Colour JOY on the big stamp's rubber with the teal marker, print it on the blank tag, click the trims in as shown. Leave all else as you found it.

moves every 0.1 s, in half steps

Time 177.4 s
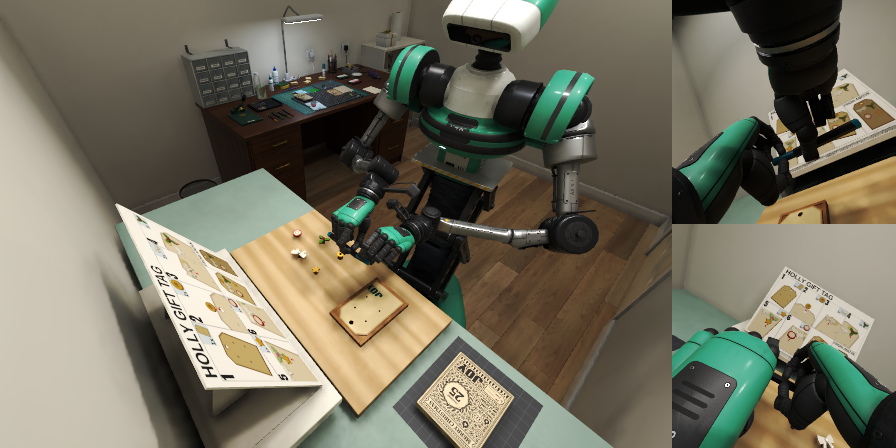C542 R511636373488591460433463436000t517537606i518558609m507545563r490543556l478541551e520633486 L516633366430553453535583543000t516462606i518443609m507455563r490457556l478458551e643628383

hold
L493498512
hold
hold
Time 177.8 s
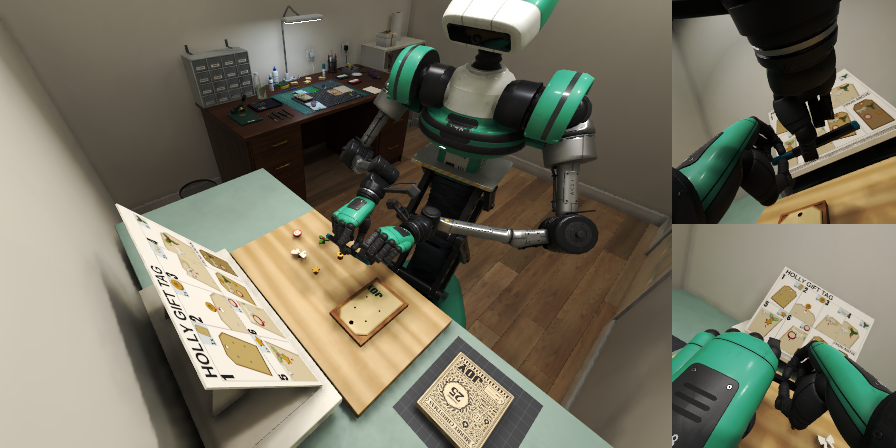C542 R511636373488591460433463436000t517538606i518558609m507545563r490543556l478541551e520633486 L516633366430553453535583543000t516462606i518442609m507455563r490457556l478458551e643628383

R508500499 L497498507t504485491i504519488
R506500502 L500498503t501500500i500501500
R504500501 Lt500501500i500499500
Lt500501500i500498500
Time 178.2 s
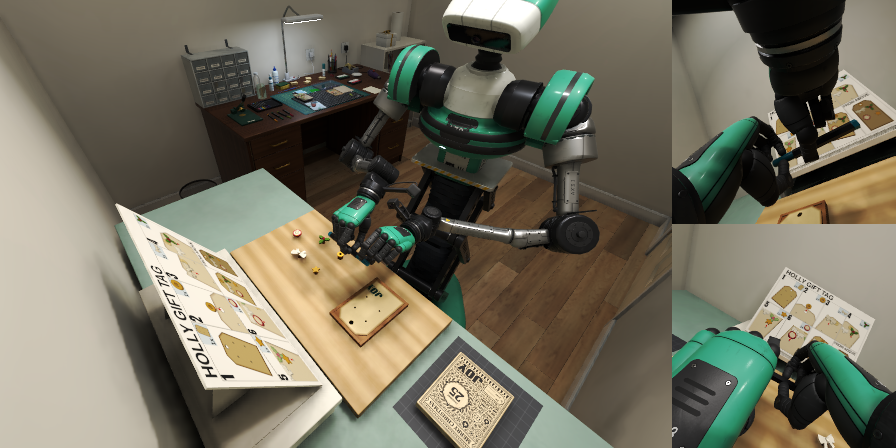C542 R511636373488591460433463436000t518538606i518558609m507545563r490543556l478541551e520633487 L516633367429553454535583543001t516464607i518442610m507455563r490457556l478458551e644628383

Lt500502499i500497499
Rt504524481i507472477m500501499l501501499 Lt500503499i500497499
Rt503521485i506475481m500501498r500501498l500501498 Lt501508501i499493499m500501504r500501504l500501502
R497498503t502517489i505479485m500501497 L503500497t501509501i499492499m500502507l501503503
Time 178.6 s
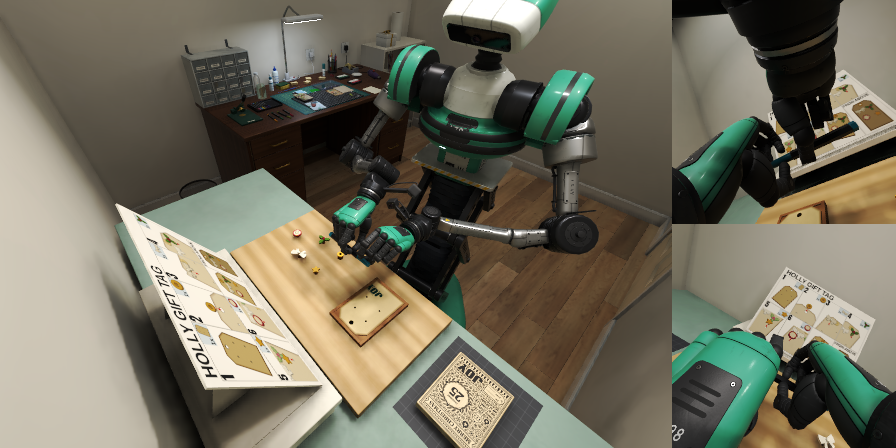C542 R511636373488591460433463436000t519537607i518558609m507546562r490544555l478542550e520633487 L516633367429553454535583543009t516470606i518436608m507455565r490458558l478459553e643628383

R489498514t502513492i504482489m500501499 L513500487t501506501m500502507r500502507l500502505
R477500528500502500500i504483489 L523500475i500498500m500500506
R462504544500512497500m500499501r500500501l501500501 L541498461504500501500m500500505r500500503l500501503e542480483
R448510558501526493500 L560498454512496502500r500500502l501500502e558472479
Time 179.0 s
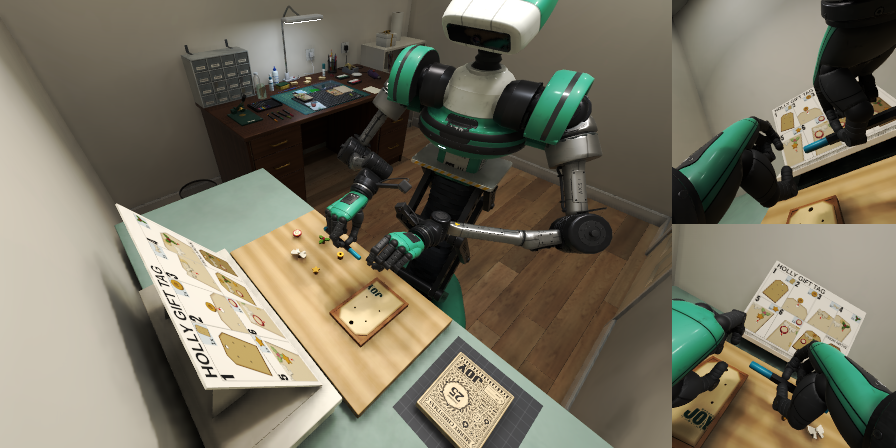C542 R507636378487591460431463438001t519536607i518556609m507546561r490544554l478542550e518634492 L520633362429554454535583544014t517474607i517432608m507457572r490459564l478461557e649626381

R437516570499542489500 L581496450524490502500r500500502e574468485
R430522577498552486500t501517489i504483488m500500501r500499500 L597494452536486503500l500500502e583460489
R428524580500556484500t502520487i505481486 L606494454543484504500r500501501e590450490
R426524579500558484500t502523484i505478483 L606494454544484502500l500500501e590438490
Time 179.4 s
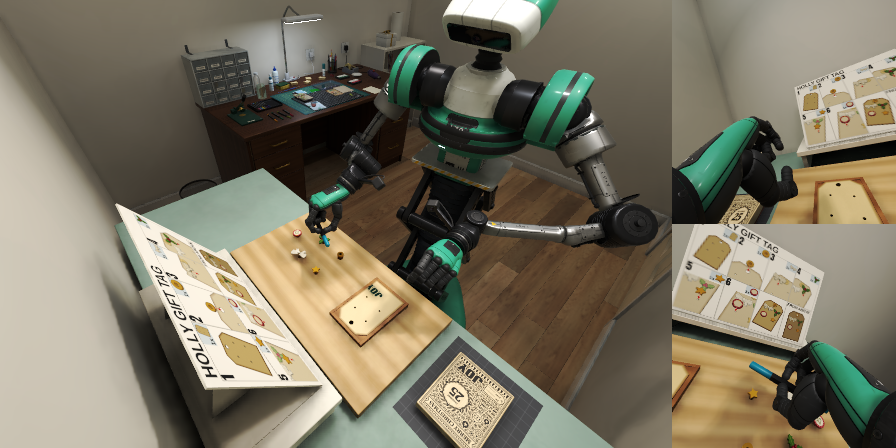C542 R492640394483592464411471466000t519536607i518556608m507545562r490543555l478542550e520636499 L540633351432563462529570565014t517474607i517432608m507457574r490459566l478461559e666617378

R426526579500560484500t503525481i506476480 L606494454544484502500e587424493
R426526579500560484500t504528478i507474477 L607492453544484502500
R426524579500560484500t504530475i507472474e505502504 L607494453543484501500t500500499
R426526579501560483500 L604494453542484503500
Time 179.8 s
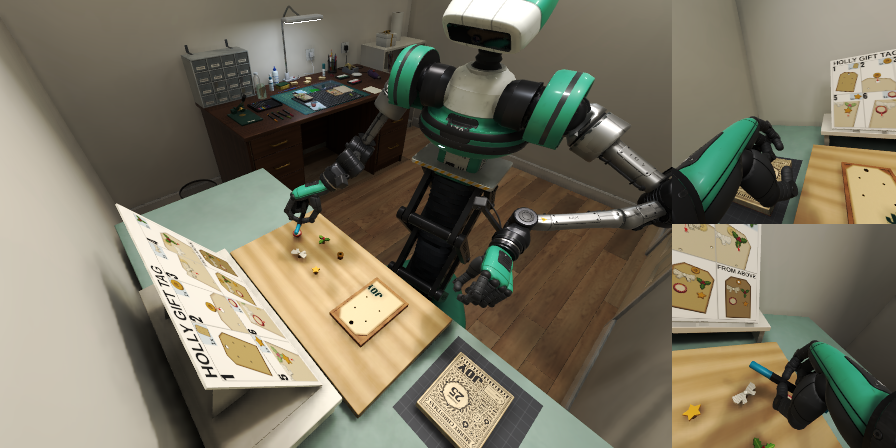C542 R475647414480594473402483513000t519536607i518557608m507545562r490543555l478542550e523638502 L566632340435572478518543589014t517474606i517432608m507457574r490460566l479461560e684598377

R423524580503560484500 L593494457539484503500
R423526580501558486500 L580494464533486501500
R425532578500556484500 L557496474523490500500
R426540576500556484500e490494490 L537498483516494500500
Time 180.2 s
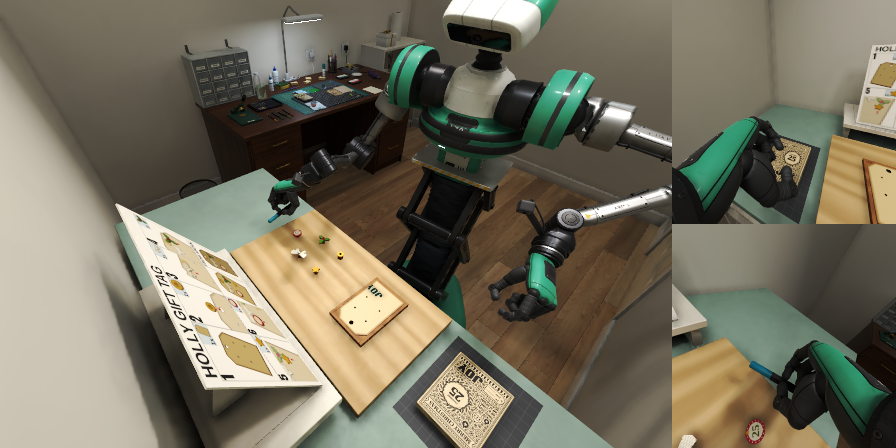C542 R460652429481596480412493547000t519537607i519557608m507545562r490543555l478542550e523638500 L580632334435575488509524597014t517474606i517432608m507457574r490460566l479461560e694578380

R432552571500552487500 L518498491
R439564564502544488500 L505498497503500500500
R454572548502532491500
R469568532501522496500
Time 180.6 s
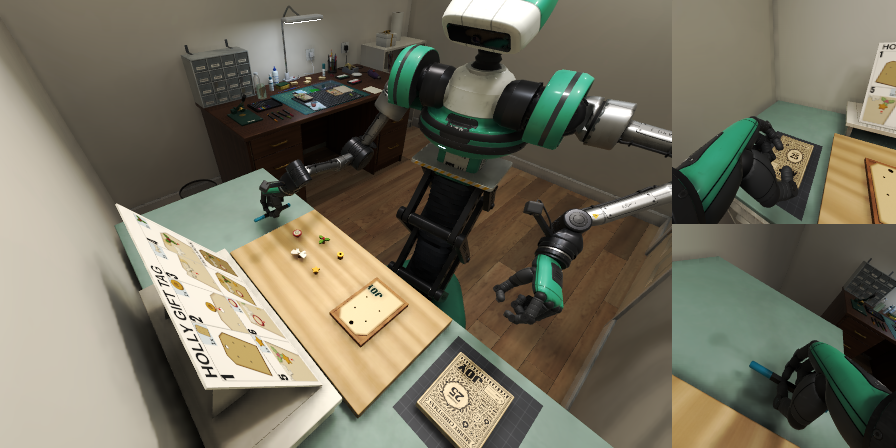C542 R447667444484598486433500574000t519537607i519557609m507545562r490543555l478542550e522637498 L582632333435576490509520598014t517474606i517432608m507457574r490460566l479461560e695575381

R485556516
R495538506500504500500
R502520501t503528477i507472476
Rt503524481i506475480m500500499r499501499
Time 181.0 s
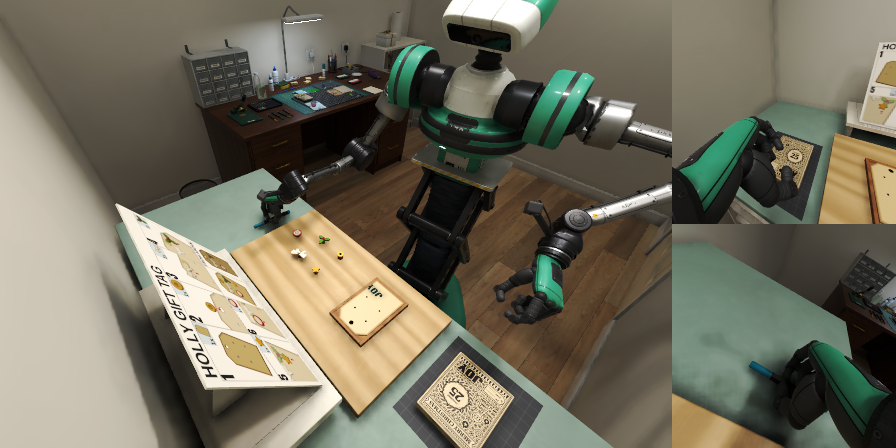C542 R446674445484598487436500576000t519537607i518557609m507545562r490543555l478542550e523638498 L582632333435576490509520598014t517474606i517432608m507457574r490460566l479461560e695575381

Rt502521485i505478484m500501498r499501498l500501499
Rt501517489i504482488
Rt501515490i504484489r500500499
R499502502m500499501r500500501l500499501
